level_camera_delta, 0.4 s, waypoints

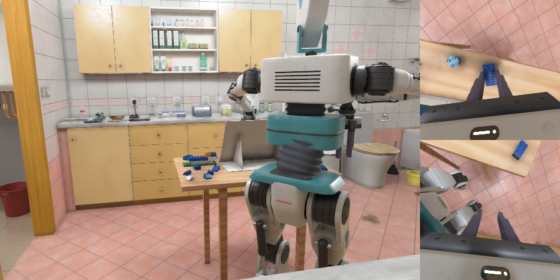R 585 330 1289, 0 100 0, 95 0 32, 46. L 249 448 1883, -1 100 0, 84 0 54, 30. Base. Camera 475, 0 19 98, 100 1 0

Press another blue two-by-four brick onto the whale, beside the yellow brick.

R500500500500500500500 L466464478500488499470 B500500500
